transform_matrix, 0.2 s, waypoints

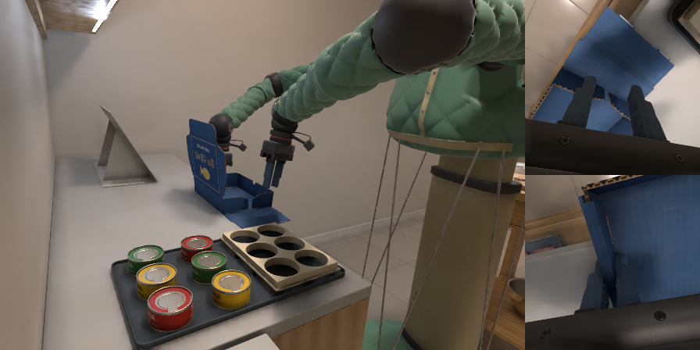R 702 -325 874, -1 0 -100, -24 97 0, 9. L 604 -36 952, 18 4 -98, 77 62 16, 38. Base. Camera 904 800 1204, -30 -92 -25, -95 30 5
right matrix: -0.971 -0.238 -0.005 0.702 -0.238 0.971 -0.003 -0.325 0.006 -0.002 -1.000 0.874; gripper: 0.009
left matrix: -0.616 0.767 0.179 0.604 0.783 0.621 0.037 -0.036 -0.083 0.163 -0.983 0.952; gripper: 0.038
base: 0.000 0.000 0.000

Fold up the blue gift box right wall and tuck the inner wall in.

right matrix: -0.971 -0.238 -0.002 0.701 -0.238 0.971 -0.005 -0.323 0.003 -0.004 -1.000 0.862; gripper: 0.006
left matrix: -0.678 0.707 0.200 0.593 0.728 0.684 0.051 -0.027 -0.101 0.180 -0.978 0.953
base: 0.000 0.000 -0.001
